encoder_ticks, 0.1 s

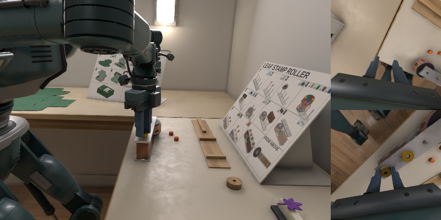R joints 96 25 -103 111 -89 78 116, 382 -51 83, 0 0 -100, 51 86 0, 26. L joints 107 69 -109 116 -85 84 -122, 401 310 130, 1 -1 -100, 21 -98 1, 36. Torso joints 335. Base. Camera 410 -676 328, 5 96 -28, 100 -4 3
3138,2332,871,3311,1035,2934,3365,26,3267,2831,813,3363,1076,3009,658,36,335,0,0,2048

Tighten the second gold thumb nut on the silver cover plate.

3146,2328,860,3310,1040,2924,3674,0,3266,2831,812,3363,1075,3007,658,36,336,0,0,2048
